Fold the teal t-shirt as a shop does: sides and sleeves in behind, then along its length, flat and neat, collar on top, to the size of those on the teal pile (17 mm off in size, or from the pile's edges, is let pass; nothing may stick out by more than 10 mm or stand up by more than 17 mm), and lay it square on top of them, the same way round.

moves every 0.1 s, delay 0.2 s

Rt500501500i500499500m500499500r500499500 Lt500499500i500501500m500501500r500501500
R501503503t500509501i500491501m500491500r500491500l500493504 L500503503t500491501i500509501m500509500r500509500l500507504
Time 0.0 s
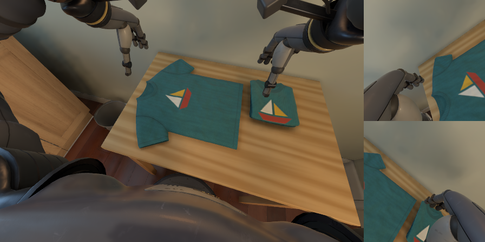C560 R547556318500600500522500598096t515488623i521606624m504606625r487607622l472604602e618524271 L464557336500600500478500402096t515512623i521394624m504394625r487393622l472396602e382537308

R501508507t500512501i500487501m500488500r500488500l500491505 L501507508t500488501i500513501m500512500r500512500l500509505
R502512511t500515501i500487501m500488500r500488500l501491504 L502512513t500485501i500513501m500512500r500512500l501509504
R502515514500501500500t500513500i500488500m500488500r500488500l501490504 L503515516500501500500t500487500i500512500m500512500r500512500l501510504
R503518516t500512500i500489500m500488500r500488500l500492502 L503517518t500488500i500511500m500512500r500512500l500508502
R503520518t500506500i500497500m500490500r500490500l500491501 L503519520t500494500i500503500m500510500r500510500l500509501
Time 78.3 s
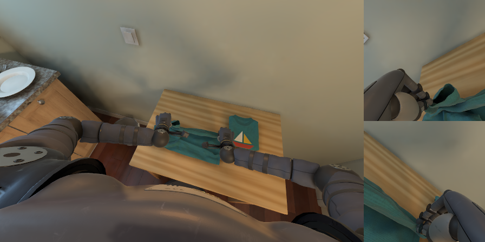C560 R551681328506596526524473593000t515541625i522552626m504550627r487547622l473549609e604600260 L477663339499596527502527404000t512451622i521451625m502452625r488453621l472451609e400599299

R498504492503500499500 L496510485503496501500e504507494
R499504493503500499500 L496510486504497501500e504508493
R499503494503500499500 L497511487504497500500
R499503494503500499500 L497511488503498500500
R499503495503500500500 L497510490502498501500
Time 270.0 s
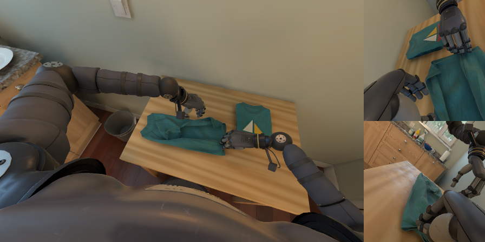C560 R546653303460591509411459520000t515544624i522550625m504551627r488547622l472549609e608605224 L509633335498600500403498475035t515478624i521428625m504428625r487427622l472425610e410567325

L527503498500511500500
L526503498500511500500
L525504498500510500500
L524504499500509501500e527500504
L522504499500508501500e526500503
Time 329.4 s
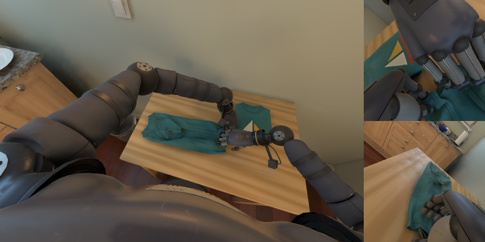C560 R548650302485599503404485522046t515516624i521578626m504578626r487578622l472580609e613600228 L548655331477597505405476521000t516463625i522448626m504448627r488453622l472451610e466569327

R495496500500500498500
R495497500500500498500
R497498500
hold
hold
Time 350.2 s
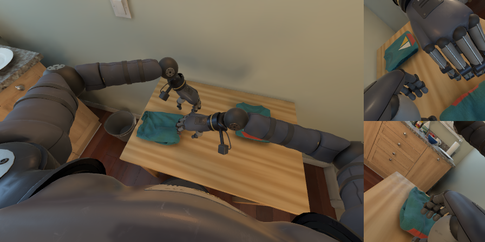C560 R502631309476597505406476524045t515517625i521577625m504577626r488578622l472580609e608585272 L502631341486599504404485525045t515483624i521423625m504423625r488423621l472421609e410569324

R506503499
hold
hold
hold
hold
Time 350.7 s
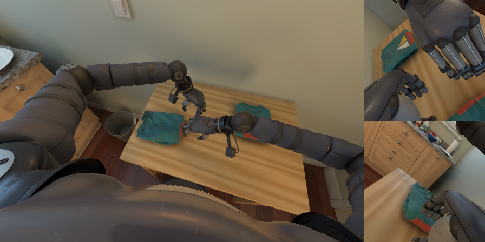C560 R507633309476597506406476524045t515517625i521577625m504577626r488578622l472580609e613584267 L507633340483598504405483524045t515483624i521423625m504423625r488423621l472421609e417571326

R496501501t500497500i500502500m500502500r500502500l500502500 L498502500t500504500i500496500m500497500r500496500l500497500
R491503502500500499500t500496500i500504500m500504500r500503500l500503500 L495505501500500499500
R487505504500500498500 L492507501
R486507505499499497500 L490507502499499498500m500499500l500499500
R486508504499499497500 L490508502
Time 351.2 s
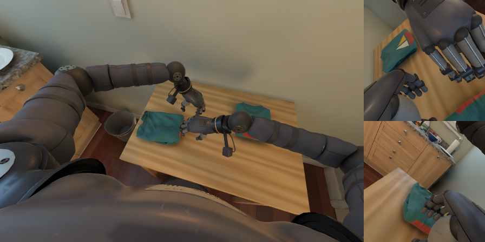C560 R505634309477597506406477524050t515514625i521579625m504579626r488580622l472582609e611585269 L505634341484599504404483524051t515486624i521420625m504420625r487419621l472418609e416571326

R485508504500499497500 L490510501500499498500
R485509504500499497500 L490511501500499498500
R485509504499499497500 L491511501499499498500
R487510504499499497500 L491511502499499498500
R489511504499499496500 L493512501500499498500
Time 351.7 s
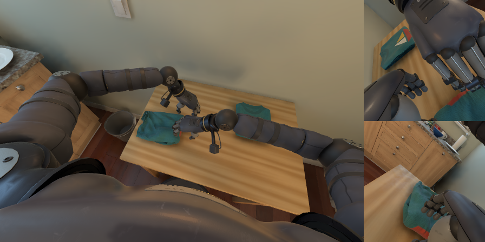C560 R498638311482598504404482523052t515513625i521580625m504580626r488580622l472582609e603588275 L501639341487599504404487523052t515487624i521420625m504420625r487419621l472417609e411574323

R492512502 L495512501500499498500
R495512501500500498500 L496513500
R498513500 L498512500500500499500
R499512500 L499512500
R499513500 L499512500
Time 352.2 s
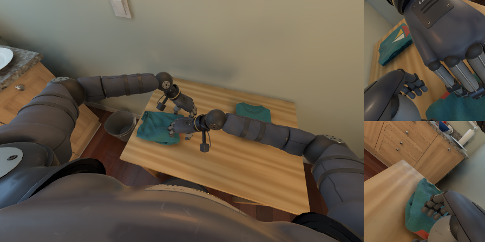C560 R493645313488599502403488522052t515513625i521581625m504580626r488581622l472582609e596591279 L497646342490600502403490522052t515487624i521420625m504420625r487419621l472417609e408577320

R499512500 L499511500
R499511500 L499510500e502501500
R499511500 L499509500
R499510500 L500508500
R500509500 L500508500
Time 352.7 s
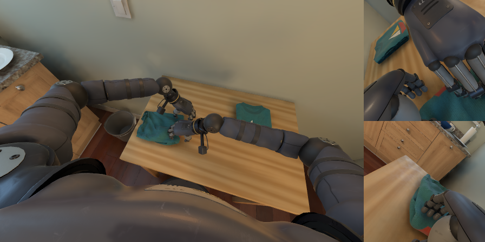C560 R492651313488599502403488522052t515513625i521581625m504580626r488581622l472582609e594594278 L497652342491600502403490522052t515487624i521420625m504420625r487419621l472417609e409579319

R500508500 L500507500
R500507500 L500506500
R500505500
R501504499
hold
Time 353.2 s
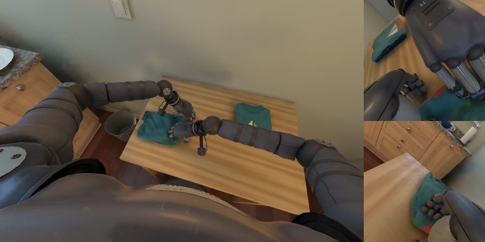C560 R492655313487599503403487522052t515513625i521580625m504580625r488581622l472582609e593596278 L497655342491600503403490522052t515487624i521420625m504420625r487419621l472417609e410581319

Rm501500500
Rt500504500i501497500m501498500r500498500l500498500 Lt500497500i500503500m500502500r500502500l500503500
R500503500499500500500t500506499i500495500m500495500r500495500l500496500 Lt500495500i500505500m500505500r500505500l500505500
R500503500500500502500i500495500r500495500l500496500 L498502500t500495500i500505500l500505500
R500503500500500502500t500505500i500495500m500496500r500495500l500496500 L497502501t500495500i500505500m500505500r500505500l500506500
R500503500500500502500i500495500m500496500r500495500l500495500 L497502501500500501500t500495500i500505500m500505500r500505500l500506500
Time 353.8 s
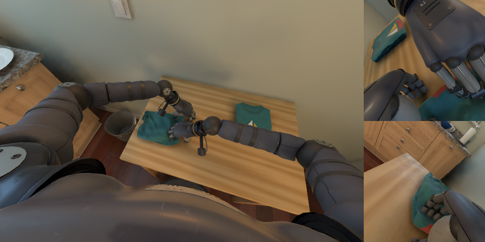C560 R492655313487599503403486522049t515515625i521579625m504579625r488580622l472581609e593596278 L497655342491600503403490522051t515487624i521421625m504421625r488420621l472419609e410581319

R499503500t500503500i500495500m500496500r500495500l500495500 L497502501i500505500m500505500r500505500l500505500
R498503500500500501500t500504500i500495500m500496500r500495500l500495500 L497502500500500501500t500496500i500505500m500505500r500504500l500505500
R498503501500500502500t500504500i500494500m500496501r500494500l500495500 L496502501500500501500t500496500i500505500m500505500r500504500l501505500
R498503501500500502500t500504500i500494500m500496501r500494500l501495500 L496502501500500502500t500496500i500505500m500505500r500504500l501505500
R499503500500500503500t500504500i500494500m500496501r500494500l501494500 L496502501500500502500t500496500i500505500m500505500r500504500l500505500
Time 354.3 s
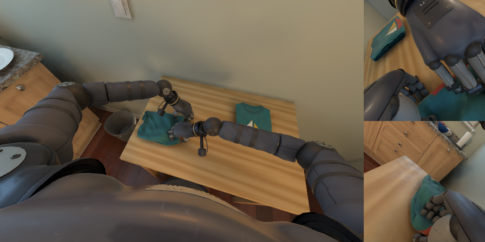C560 R490655314482598504404481522035t515523624i521573626m504573625r488571622l472573609e594597277 L495655343489599503403489522036t515481624i521430625m504430625r488429621l472429609e409580319

R498503500500500503500t500504500i500494500m500495500r500494500l500495500e501499501 L497502501500500502500t500496500i500505500m500505500r500504500l500505500
R499503501500500503500t500504500i500493500m500495500r500494500l500495500 L497502501500500502500t500496500i500505500m500505500r500504500l500505500
R499503501501500504500t500505500i500493499m500495500r500494499l500495500 L496502500500500503500t500496500i500506500m500505500r500504500l500505500
R499504500501500505500t500505500i500492499m500495500r500494499l500494500 L496502500501500504500t500496500i500506500m500505500r500504500l500505500
R499504500501500506500t500505500i500493499m500495500r500494500l500494500 L497502501501500504500t500496501i500507500m500505500r500504500l500505500
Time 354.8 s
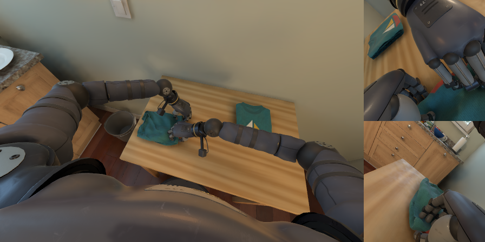C560 R489655314476597505406475521022t515528625i521565626m504566625r488562622l472564609e594596276 L494655343485599504404485522022t515475624i521437626m504438625r488435621l472437609e409580320

R499504500501500507500t500506500i500494500m500495500r500495500l500494500 L497502501501500505500t500496500i500507499m500506499r500504500l500505500
R499504500501500508500t500506500i500494500m500495500r500494500l500494500 L496502501501500506500t500494500i500508499m500506500r500504500l500505500
R499505500501500509500t500502499i500493499m500494499r500494499l500494500 L496502501501500506500t500493500i500508499m500506500r500504500l500505500
R499505500502500510500i500491499m500494500r500494499l500494500 L497502501501500506500t500492500i500508499m500506500r500504500l500505500
R499505500502500507500i500491498m500494499r500494499 Lt500497499i500506498m500507499r500505500l501504500
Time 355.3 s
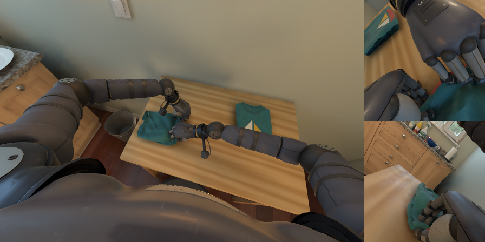C560 R487654314463593508410463520012t514533625i521559627m504560626r488555622l472555610e595597275 L492655343477597506405476521011t515471625i521445626m504445626r488442621l472445609e411578321

Ri500491498m500493500 L498502501500500502500t501481495i499511496m500506497r500509500
Ri499496499m501493499 L498502501t504465487i498517493m501509495
R499506500499500500500m501492499 Lt506452476i497522488m501512492
Rt502516496i498489496m501494497 Li497523488
Rt504531488i498481492m501490494 Lt506454476
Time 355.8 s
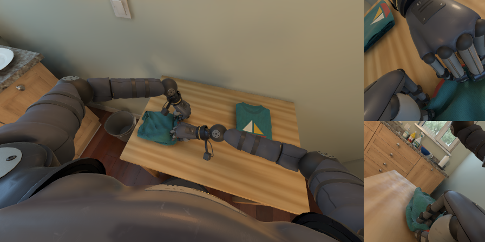C560 R487654315454588511414453519009t514530625i522553626m503555627r487549622l472549610e596600270 L491655343471595507407470521004t514470626i521451625m504450626r487452622l473451609e413578322

Rt506543478i498474487m501486491 Lt506455476m497513493
Rt506543478i497474487
hold
Rm501485492 Lt506455476
Ri497474486m501484492 Li496525487
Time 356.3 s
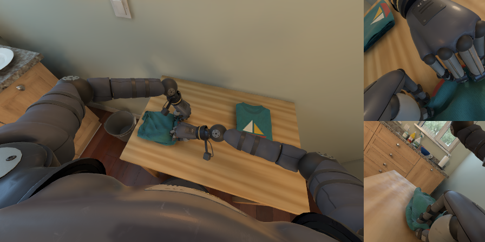C560 R487654315454588510414453519005t514533624i521552626m504555626r487549622l472549610e596601270 L491655343471595507407470521003t515468625i522450626m506449626r487453622l473451609e413578322

Rt507542477
Ri497474486
Lt506454476m501514493
Rm499484492
hold
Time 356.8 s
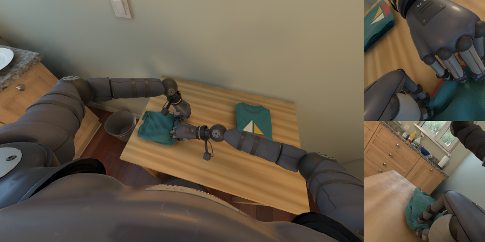C560 R487654315454588511414453519004t514534624i521551626m506554626r487550622l472549610e596601270 L491655343471595507407470521003t515468625i522450626m504449626r487453622l473451609e413578322

Lm504514493
hold
Lm504514492
hold
R499502499 L498499501
R498498499499499497500 L497495501500499499500
